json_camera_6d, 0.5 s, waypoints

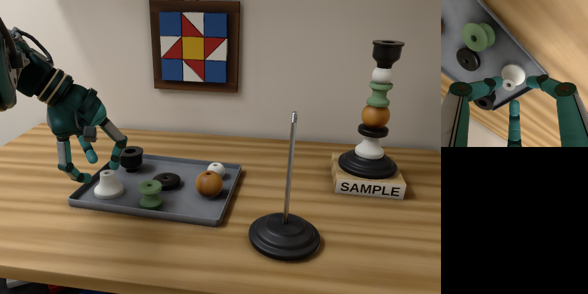R -229 33 727, 13 78 61, -99 12 4, 44, tips 0 -30 152, 26 15 152, -26 15 152. Base. Camera 1249, 1 -91 -40
{"arm": {"position": [-0.229, 0.033, 0.727], "rotation": [0.040, 0.608, -0.793, -0.991, 0.124, 0.045], "gripper": 0.044, "thumb": [0.000, -0.030, 0.152], "index": [0.026, 0.015, 0.152], "middle": [-0.026, 0.015, 0.152]}, "base": [0.000, 0.000, 0.000]}

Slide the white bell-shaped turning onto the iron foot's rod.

{"arm": {"position": [-0.225, 0.059, 0.746], "rotation": [0.039, 0.613, -0.789, -0.992, 0.119, 0.044], "gripper": 0.044, "thumb": [0.000, -0.030, 0.152], "index": [0.026, 0.016, 0.152], "middle": [-0.026, 0.016, 0.152]}, "base": [0.000, 0.000, 0.000]}
